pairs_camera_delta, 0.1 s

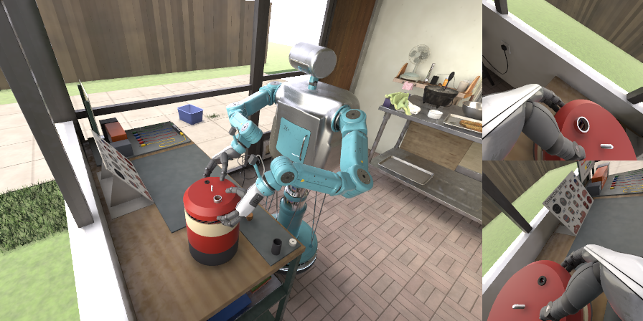R -102 65 879, -28 87 -40, -72 9 69, 80, tips 15 -1 125, 21 94 125, 4 95 125. L -51 142 763, -73 15 67, 23 -87 44, 79, tips 15 1 125, 21 -93 125, 4 -94 125. Base. Camera 832, 5 -84 -55

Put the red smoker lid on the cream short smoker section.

R: position x=+4 y=+11 z=+0 rotation rx=-1.0 ry=-0.9 rz=-0.9 grip=-15 thumb thumb_x=+0 thumb_y=+0 thumb_z=+0 index index_x=-1 index_y=-9 index_z=+1 middle middle_x=+1 middle_y=-10 middle_z=+0 | L: position x=-5 y=+3 z=+13 rotation rx=+0.6 ry=+0.6 rz=+1.1 grip=-15 thumb thumb_x=+0 thumb_y=+0 thumb_z=+0 index index_x=+1 index_y=+7 index_z=+1 middle middle_x=+1 middle_y=+12 middle_z=-1 | base forward=+0 left=+0 turn_left=+0.0
